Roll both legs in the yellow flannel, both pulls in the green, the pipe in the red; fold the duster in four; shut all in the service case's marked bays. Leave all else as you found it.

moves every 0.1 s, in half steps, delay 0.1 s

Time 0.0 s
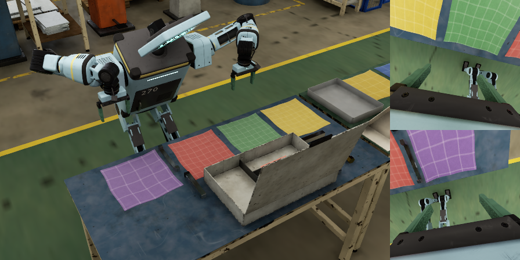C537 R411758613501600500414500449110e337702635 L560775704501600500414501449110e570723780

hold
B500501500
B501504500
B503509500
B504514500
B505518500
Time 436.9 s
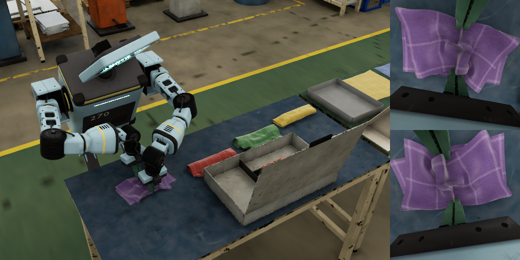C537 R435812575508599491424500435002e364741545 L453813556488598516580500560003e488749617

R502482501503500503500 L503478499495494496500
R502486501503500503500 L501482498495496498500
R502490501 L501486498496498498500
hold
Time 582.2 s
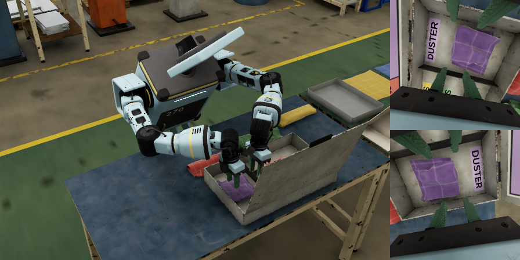C537 R536787539511599498552493415039e455744552 L561787553496599490449507586039e583731633

hold
hold
R489498504500502500500 L494498508500500500503
R475496507501506503500 L486498518503500499504e503490503
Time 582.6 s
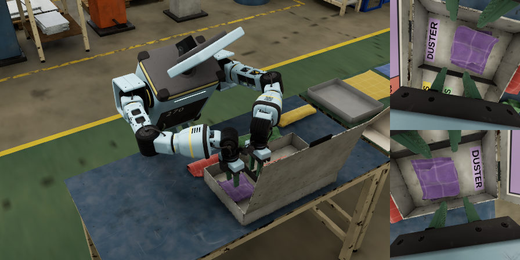C537 R536787538511599498551493415039e455744552 L561787553496599490449507585039e583731633

R458490510502512505500 L474496528505500498500e504482511
R442486513502514505500 L462496540507500499500e504478511
R428484519503516508500e440486487 L456494550508500497500e508484512
R419482519502518510500 L451494557508500497504e506480511
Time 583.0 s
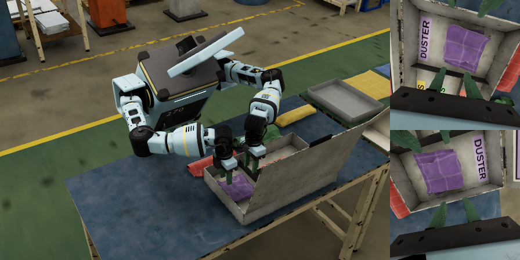C537 R527785541508600498545495411039e447743550 L555787559497600493449505586043e584728635

R415482519503518508500 L450494559508500497500
R413484518503516508500 L450494559508498497500
R417486514501512507500 L450496552
R423486510502508505500 L455498548504500500503
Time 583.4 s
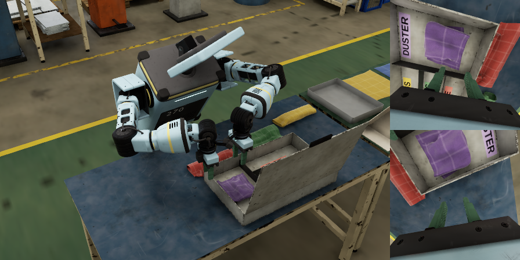C537 R507781545501600499532499405039e429740548 L543785573500600498448501585047e585723637

R431488507 L460502541
R433492503 L461504538e497488503
R432494500 L460510537e495486502
R428492499500500500500 L459514539
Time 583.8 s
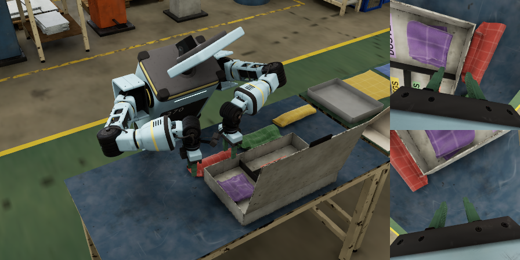C537 R492779546500600500530500404039e414741548 L534786582500600500448500586050e585720638

R426492498 L459516539
R425494495e428496519 L460520537500500500503
R428494494 L460522535
R432494496 L463522534
